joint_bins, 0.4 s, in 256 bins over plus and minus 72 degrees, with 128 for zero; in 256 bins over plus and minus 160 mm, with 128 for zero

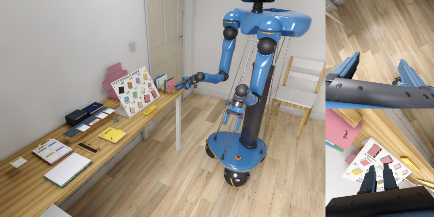R joints -24 1 111 -49 -76 10, 561 -176 138, 72 -47 -50, 11 80 -59, 20. L joints 34 4 125 0 -102 149, 444 457 142, 39 25 -89, 10 -97 -23, 94. Torso joints 642. Base. Camera 1118 1381 919, -23 -83 -51, -96 29 -4

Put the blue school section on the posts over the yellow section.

150 132 142 153 108 152 54 128 128 128 128 128 128 255 128 128 128 128
